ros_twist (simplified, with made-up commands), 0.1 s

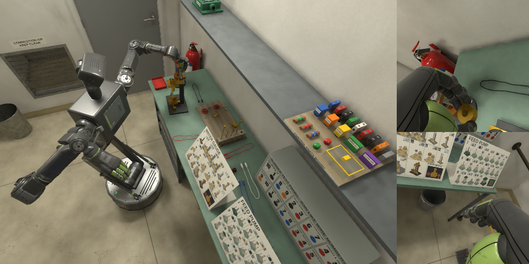R 303 -317 1205, 0 0 -100, 100 0 0, 96, tips 15 -12 123, 21 106 124, 4 106 125, -13 107 122, -28 104 102. L 299 585 1142, -2 0 -100, -22 -98 0, 21, tips 16 -29 124, 23 -66 124, 6 -65 125, -10 -43 56, -22 -42 51. Base. Camera 771 -643 2114, -15 58 -80, 95 30 4

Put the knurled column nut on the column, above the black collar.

right_twist: {linear: {x: 0.000, y: -0.006, z: -0.003}, angular: {x: 0.02, y: -0.01, z: 0.00}}
right_gripper: {position: 0.096}
right_thumb: {thumb_x: 0.000, thumb_y: 0.000, thumb_z: 0.000}
right_index: {index_x: 0.000, index_y: 0.000, index_z: 0.000}
right_middle: {middle_x: 0.000, middle_y: 0.000, middle_z: 0.000}
right_ring: {ring_x: 0.000, ring_y: 0.000, ring_z: 0.000}
right_little: {little_x: 0.000, little_y: 0.000, little_z: 0.000}
left_twist: {linear: {x: 0.002, y: -0.004, z: 0.002}, angular: {x: 0.00, y: 0.00, z: 0.00}}
left_gripper: {position: 0.006}
left_thumb: {thumb_x: 0.000, thumb_y: 0.000, thumb_z: 0.000}
left_index: {index_x: 0.000, index_y: 0.000, index_z: 0.000}
left_middle: {middle_x: 0.000, middle_y: 0.000, middle_z: 0.000}
left_ring: {ring_x: 0.000, ring_y: 0.000, ring_z: 0.000}
left_little: {little_x: 0.000, little_y: 0.000, little_z: 0.000}
cmd_vel: {linear: {x: -0.004, y: -0.127}, angular: {z: 0.01}}
